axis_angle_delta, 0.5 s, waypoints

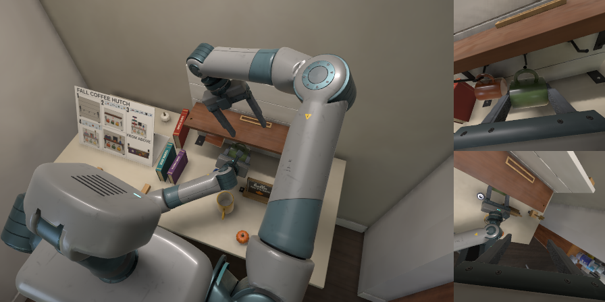R 569 -59 478, 0 -50 -87, 28 -83 48, 96. L 698 9 120, 83 9 -56, 1 -99 -15, 80. Base. Camera 13 -217 1200, 52 22 -83, 36 -93 -2

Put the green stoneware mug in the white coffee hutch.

right position: 0.0 -0.1 0.0; rotation: -0.23 0.79 0.56 0.3
left position: 0.7 0.1 0.0; rotation: 0.48 -0.68 -0.56 0.3; gripper: 6.9
base: 0.0 0.0 0.0
